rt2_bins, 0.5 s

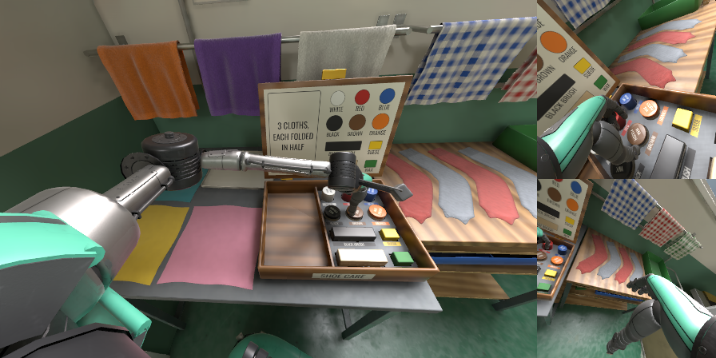R 404 -377 339, 0 0 -100, 100 0 0, 96, tips 15 -12 123, 21 106 124, 4 106 125, -13 107 122, -28 104 102. L 542 -28 73, 4 -14 -99, -97 23 -7, 36, tips 15 -12 124, 15 -81 126, 6 -44 74, -10 -40 66, -22 -39 60. Base. Head 26 35. Camera 138 38 492, 65 36 -67, 43 -90 -6

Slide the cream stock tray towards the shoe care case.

0 128 128 128 128 128 128 0 128 128 128 128 128 128 128 128 128 128 128 128 128 128 128 107 173 150 136 124 101 157 128 129 128 128 128 128 128 128 128 128 128 128 128 128 128 128 128 128 128 128
